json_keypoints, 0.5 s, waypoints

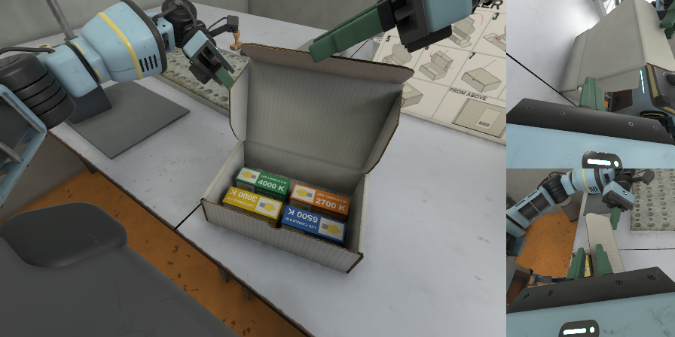R 522 133 1037, -21 79 -57, 98 20 -8, 20. L 561 292 903, -24 -88 -40, -70 -14 71, 0. Base. Head 33 48. Camera 228 43 1143, 56 37 -74, 55 -84 0
{"right": {"points": [546.8, 37.7, 1105.5, 502.0, 128.8, 1038.4, 541.5, 136.7, 1035.0]}, "left": {"points": [589.2, 397.8, 951.7, 554.0, 290.3, 910.5, 567.9, 293.0, 896.4]}, "base": [0.0, 0.0, 0.000], "head": [0.577, 0.836]}

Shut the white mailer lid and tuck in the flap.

{"right": {"points": [476.0, 22.7, 1073.9, 459.4, 119.6, 1002.2, 497.0, 127.1, 1015.0]}, "left": {"points": [600.5, 300.9, 949.5, 566.2, 193.5, 907.3, 580.3, 196.3, 893.3]}, "base": [0.0, 0.1, 0.000]}
